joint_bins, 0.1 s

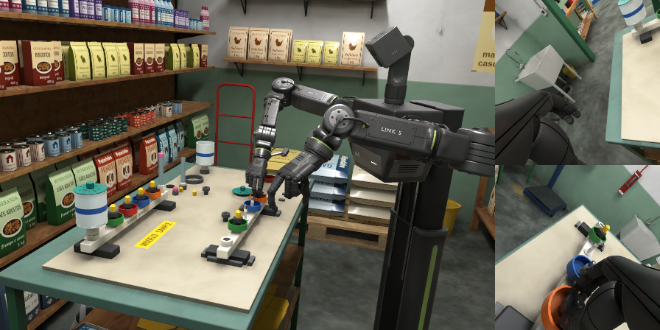R joints 109 47 -127 119 80 -29 15, 456 -101 101, -1 -2 -100, 50 87 -2, 20, tips 12 21 104, 19 53 105, 4 54 105, -8 33 53, -18 33 48. L joints 126 76 -115 104 77 -68 41, 529 410 264, 0 0 -100, -98 -21 0, 69, tips 13 2 105, 20 -80 105, 5 -80 105, -8 -33 55, -18 -33 50. Torso joints 753. Base. Camera 834 1244 598, -23 -93 -28, -97 23 5

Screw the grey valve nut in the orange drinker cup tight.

116 124 141 137 102 89 186 15 128 128 128 128 128 128 128 128 128 128 128 128 128 128 128 128 128 128 128 128 128 128 218 128 128 128 128 128 128 128 128 128 128 128 128 128 128 128 128 128 128 128
